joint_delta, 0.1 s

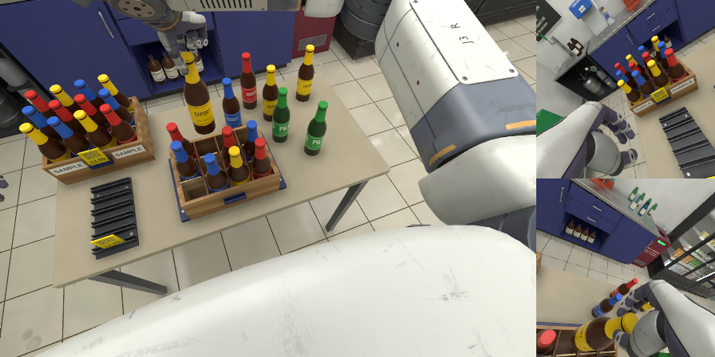R joints 97 14 -93 85 61 -93 94, 630 -25 398, -1 0 -100, 91 -42 0, 19, tips 16 29 124, 24 61 124, 6 65 125, -10 43 56, -22 42 51. L joints 52 83 -58 119 55 -62 53, 501 400 312, 0 0 -100, -98 -18 0, 13, tips 15 -33 125, 24 -61 126, 7 -61 126, -10 -40 66, -21 -39 59. Torso joints 812. Base. Head -20 61. Camera 113 -22 746, 46 -17 -87, -35 -94 0

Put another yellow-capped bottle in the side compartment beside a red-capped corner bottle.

R472467476482482506555485t502525491i498491497m499485493r500500500l501499500 L502502502503502497500500t500499500i500501500m500500500l500500500 T498 B500500500
